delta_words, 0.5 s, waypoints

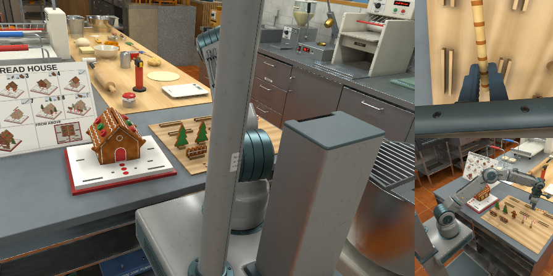R 110 516 1296, -1 100 1, 69 1 -73, 11. Base. Camera 603, 4 46 89, 100 -8 0

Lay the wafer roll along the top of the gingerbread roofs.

R left 131 up 63 near 135 ccw 28 close 1 B500500500
